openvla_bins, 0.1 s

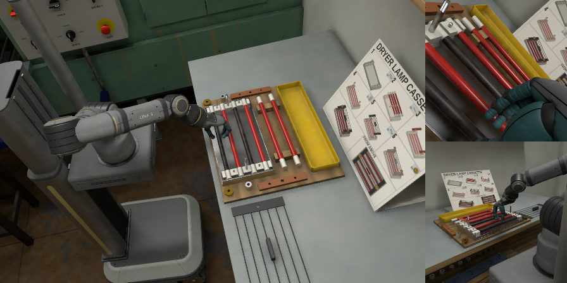R 18 -22 1227, 14 61 78, 97 -23 1, 21, tips 13 22 105, 20 57 105, 5 56 105. Base. Camera 1009, -13 -62 -78

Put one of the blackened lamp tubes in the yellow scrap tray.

129 130 130 128 128 128 67 128 128 128 128 128 128 128 128 128 128 128 128
